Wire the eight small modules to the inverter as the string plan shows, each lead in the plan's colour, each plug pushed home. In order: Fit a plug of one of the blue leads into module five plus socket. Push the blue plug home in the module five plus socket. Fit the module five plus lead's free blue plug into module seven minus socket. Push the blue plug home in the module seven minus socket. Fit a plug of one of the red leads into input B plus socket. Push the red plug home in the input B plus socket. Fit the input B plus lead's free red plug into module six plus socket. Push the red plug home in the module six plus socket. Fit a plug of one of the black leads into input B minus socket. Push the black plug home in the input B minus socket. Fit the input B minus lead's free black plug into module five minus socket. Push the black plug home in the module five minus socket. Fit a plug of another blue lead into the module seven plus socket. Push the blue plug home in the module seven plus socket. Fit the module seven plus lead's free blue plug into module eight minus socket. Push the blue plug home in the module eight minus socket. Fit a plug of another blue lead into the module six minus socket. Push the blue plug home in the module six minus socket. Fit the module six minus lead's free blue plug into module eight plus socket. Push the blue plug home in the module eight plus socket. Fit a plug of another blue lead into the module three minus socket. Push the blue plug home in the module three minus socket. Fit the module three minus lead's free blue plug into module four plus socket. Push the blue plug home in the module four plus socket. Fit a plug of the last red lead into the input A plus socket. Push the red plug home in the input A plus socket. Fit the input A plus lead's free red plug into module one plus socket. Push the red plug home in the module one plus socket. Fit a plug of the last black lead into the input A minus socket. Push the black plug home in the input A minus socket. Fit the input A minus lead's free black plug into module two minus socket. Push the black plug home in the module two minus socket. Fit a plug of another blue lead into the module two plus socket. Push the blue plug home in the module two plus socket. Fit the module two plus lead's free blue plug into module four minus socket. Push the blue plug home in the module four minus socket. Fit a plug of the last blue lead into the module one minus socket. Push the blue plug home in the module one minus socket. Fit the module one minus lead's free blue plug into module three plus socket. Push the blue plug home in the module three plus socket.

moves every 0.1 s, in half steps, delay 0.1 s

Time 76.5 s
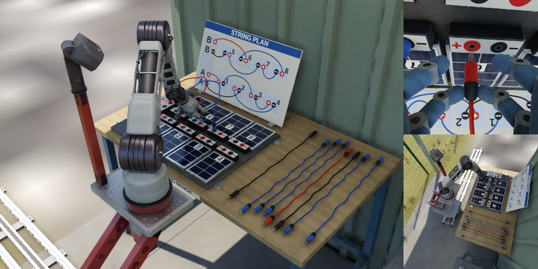C534 R480785703537583543423501564043t518471647i518530647m482514645r482486645e451652629

R498510499
R498518499499500502500
R498518499
R500510500
R500508500
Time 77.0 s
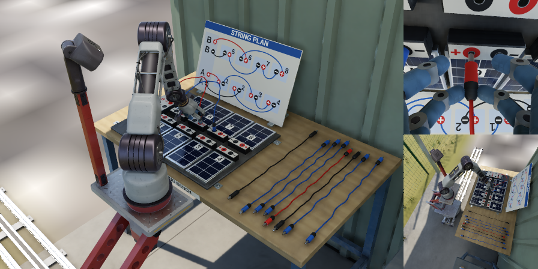C534 R480788703536583542423501564043t518471647i518530647m482514645r482486645e451653630

R500508500
R500506500
R500506500
R500504500
hold
